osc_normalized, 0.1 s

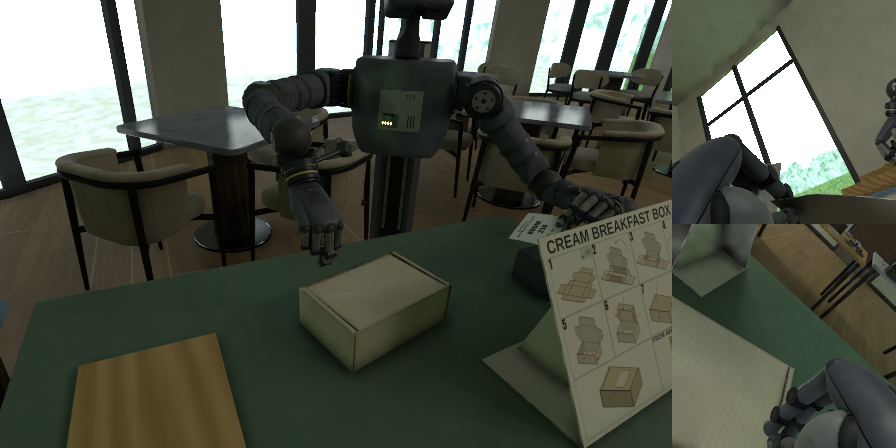R 722 -78 928, -1 0 -100, 75 67 -1, 0, tips 15 41 124, 24 50 125, 6 50 125, -10 41 60, -22 40 55. L 518 371 956, 59 -69 -42, -41 19 -89, 0, tips 16 -43 123, 19 -52 126, 6 -45 62, -10 -43 56, -22 -42 51. Base. Camera 1351 63 1311, -88 -17 -44, -21 98 3

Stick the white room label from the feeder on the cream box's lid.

[0.008, 0.015, -0.004, 0.000, 0.000, 0.000, 1.00, 0.000, 0.000, 0.000, 0.000, 0.000, 0.000, 0.000, 0.000, 0.000, 0.000, 0.000, 0.000, 0.000, 0.000, 0.000, 0.059, -0.127, 0.002, -0.027, 0.030, 0.040, 1.00, 0.000, 0.000, 0.000, 0.000, 0.000, 0.000, 0.000, 0.000, 0.000, 0.000, 0.000, 0.000, 0.000, 0.000, 0.000, 0.000, 0.000, 0.000]
